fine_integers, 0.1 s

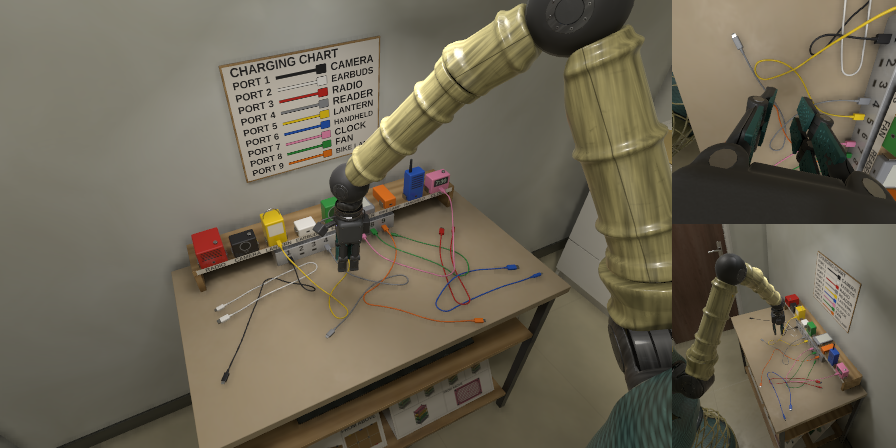R 621 -473 145, 6 2 -100, 33 -94 0, 30. Base. Camera 477 211 852, 18 -74 -64, -98 -19 -5
62098,-47280,14460,-30884,-5276,-974,3002,0,0,0

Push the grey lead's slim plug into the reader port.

62883,-41638,14268,-29290,-10706,-710,3004,-3,0,-2
